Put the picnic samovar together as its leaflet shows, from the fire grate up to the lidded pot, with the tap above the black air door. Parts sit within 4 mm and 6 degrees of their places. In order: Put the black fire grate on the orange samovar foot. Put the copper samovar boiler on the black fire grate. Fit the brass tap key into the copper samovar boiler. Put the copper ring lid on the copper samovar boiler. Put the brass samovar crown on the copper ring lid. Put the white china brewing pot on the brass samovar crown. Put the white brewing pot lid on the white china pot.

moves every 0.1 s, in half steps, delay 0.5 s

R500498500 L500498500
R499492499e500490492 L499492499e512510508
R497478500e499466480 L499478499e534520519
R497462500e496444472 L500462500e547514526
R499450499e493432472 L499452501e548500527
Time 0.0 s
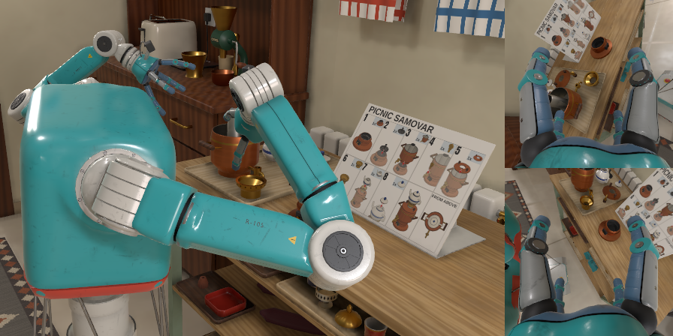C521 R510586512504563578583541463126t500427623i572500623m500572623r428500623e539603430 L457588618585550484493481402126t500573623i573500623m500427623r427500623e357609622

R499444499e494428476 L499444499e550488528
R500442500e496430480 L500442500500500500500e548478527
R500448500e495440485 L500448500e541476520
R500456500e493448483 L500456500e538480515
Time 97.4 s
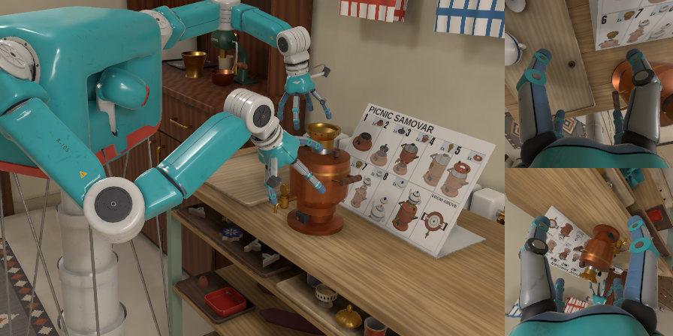C521 R530607517547574547439489578126t500427623i572500623m500572623r428500623e452600456 L544609637520598507594483472126t500571623i571500623m500429623r429500623e482544682

L486522563506464500500
L486524563506462500500
L486524563507462498500
L488524564507462498500
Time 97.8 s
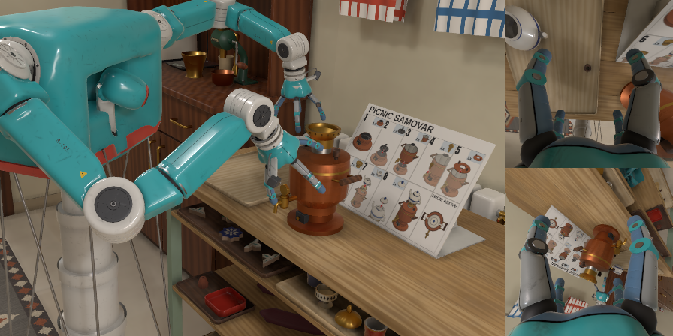C521 R530607517547574547439489578126t500427623i572500623m500572623r428500623e452600456 L542614651515598514599485499126t500571623i571500623m500429623r429500623e478543685

L488524564507464498500
L488524564507464498500
L488524564508462497500
L488528564510462498500
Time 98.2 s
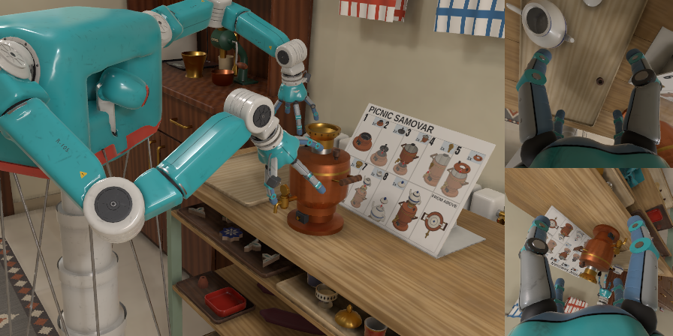C521 R530607517548574547439489578126t500427623i572500623m500572623r428500623e452600456 L539620665510597522595484526126t500571623i571500623m500429623r429500623e475542686

L488530564510464498500
L488534564508464497500e507512498
L488536562508464497500
L489538554507470498500
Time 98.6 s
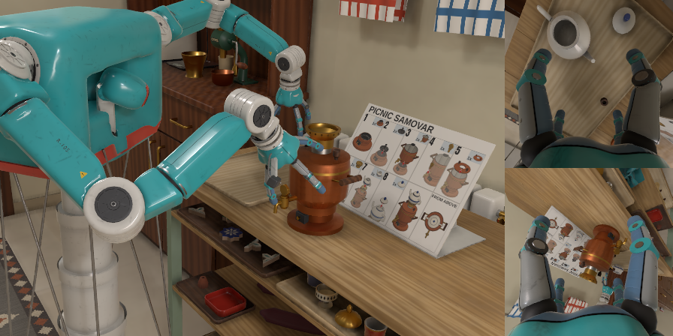C521 R530607517548574547439489578126t500427623i572500623m500572623r428500623e452600456 L537626679505596529584481550126t500571623i571500623m500429623r429500623e474543687

L490544542504478498500
L494536527503486500500
L495518512
hold
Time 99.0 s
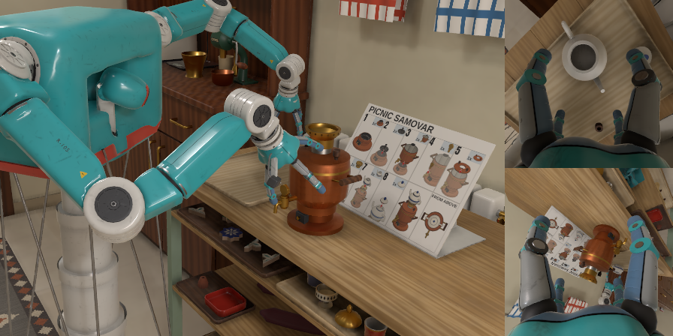C521 R530607517548574547439489578126t500427623i572500623m500572623r428500623e452600456 L534633693498594535567476570126t500571623i571500623m500430623r429500623e475546687

hold
L500498500
L500498500
L499504501
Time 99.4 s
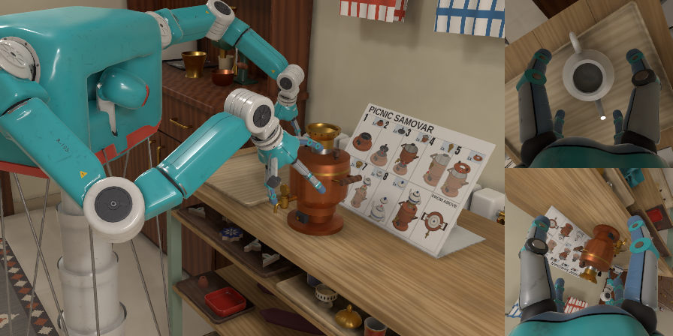C521 R530607517547574547439489578126t500427623i572500623m500572623r428500623e452600456 L533641699493593536559474577126t500571623i571500623m500430623r429500623e477551686

L496522507
L494542513
L494550513501500499500
L496546510
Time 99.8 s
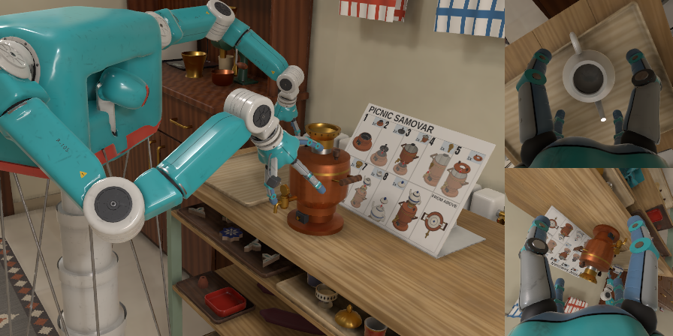C521 R530607517548574547439489578126t500427623i572500623m500572623r428500623e452600456 L533641699493593537559474577126t500571623i571500623m500430623r429500623e477551686

L497542506
L497534506
L497518503
hold
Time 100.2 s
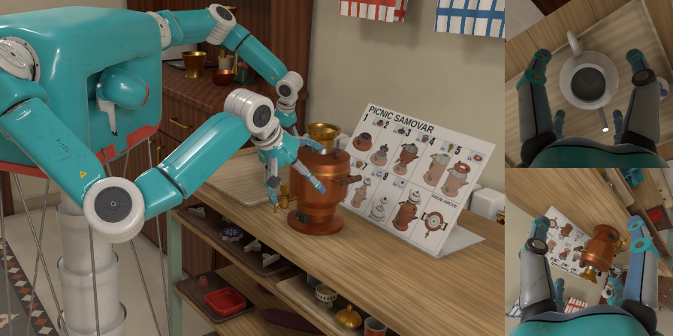C521 R530607517548574547439489578126t500427623i572500623m500572623r428500623e452600456 L532649701494593537559474577126t500571623i571500623m500430623r429500623e478556686

hold
Lt500492500i493500500m500507500r507500500
Lt500487500i488500500m500512500r512500500
Lt500489500i489500500m500512500r512500500
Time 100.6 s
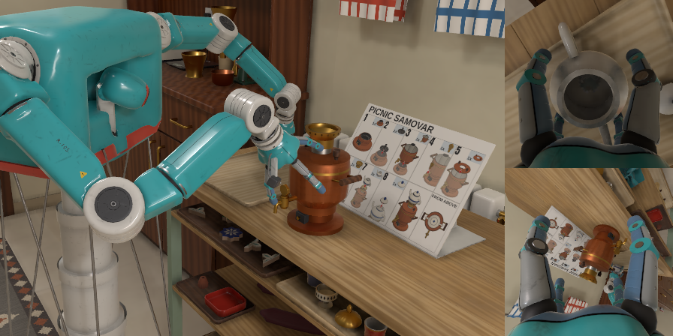C521 R530607517547574547439489578126t500427623i572500623m500572623r428500623e452600456 L532656703494593537559473576126t500571623i571500623m500430623r429500623e479561685

Lt500492500i489500500m500510500r511500500
Lt500503500i502500500m500504500r504500500
Li497500500
Lt500495502i485500501m500513501r513500501
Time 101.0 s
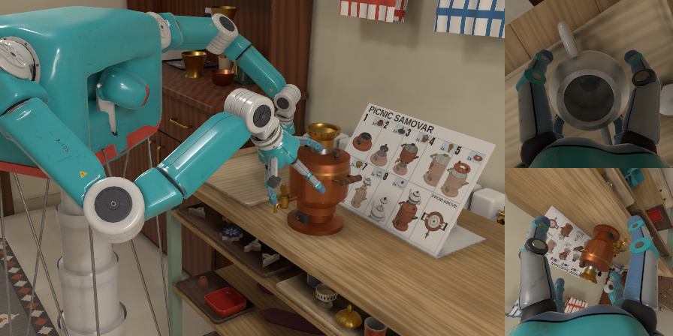C521 R530607517548574547439489578126t500427623i572500623m500572623r428500623e452600456 L532656702494593537559473576114t500563623i564500624m500436623r436500623e479561685

Lt500486502i473500500m500525500r525500500
Lt500483501i470500499m500529498r530500498
Li470500499
L500490500
L500476500
